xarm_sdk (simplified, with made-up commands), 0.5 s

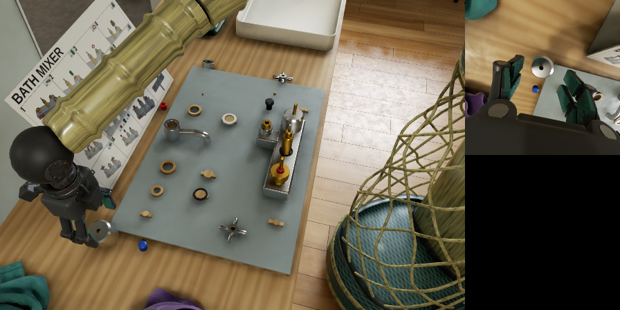R 987 -1 95, -7 -7 -99, -52 -85 10, 71. Camera 845 462 797, -18 -60 -78, -96 29 0
arm.set_servo_cartesian([987.3, -1.2, 94.9, 174.2, 1.3, -32.0])
arm.set_gripper_position(540)

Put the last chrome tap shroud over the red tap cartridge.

arm.set_servo_cartesian([986.6, -3.8, 62.0, 174.3, 0.9, -31.9])
arm.set_gripper_position(544)
